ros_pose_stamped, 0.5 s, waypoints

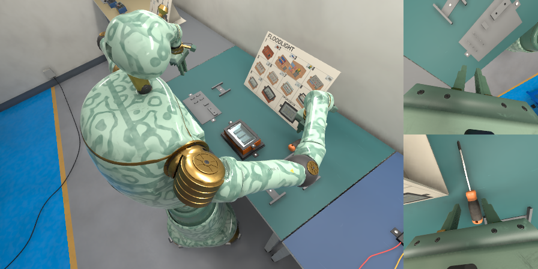R 570 -168 56, 0 1 -100, -3 -100 -1, 49. L 314 431 192, 1 -1 -100, -85 -53 0, 20. Base. Camera 36 -443 855, 17 57 -81, 84 -51 -18
right_pose: {position: {x: 0.5695, y: -0.1678, z: 0.0562}, orientation: {x: -1.000, y: 0.014, z: -0.002, w: 0.004}}
right_gripper: {position: 0.0489}
left_pose: {position: {x: 0.3144, y: 0.4314, z: 0.1916}, orientation: {x: 0.874, y: -0.486, z: 0.005, w: 0.003}}
left_gripper: {position: 0.0201}
base: {forward: 0.0000, left: 0.0000, turn_left: 0.000}

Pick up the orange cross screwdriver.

right_pose: {position: {x: 0.5665, y: -0.1703, z: 0.0468}, orientation: {x: -1.000, y: 0.009, z: -0.002, w: 0.004}}
left_pose: {position: {x: 0.3139, y: 0.4329, z: 0.1915}, orientation: {x: 0.877, y: -0.481, z: 0.005, w: 0.002}}
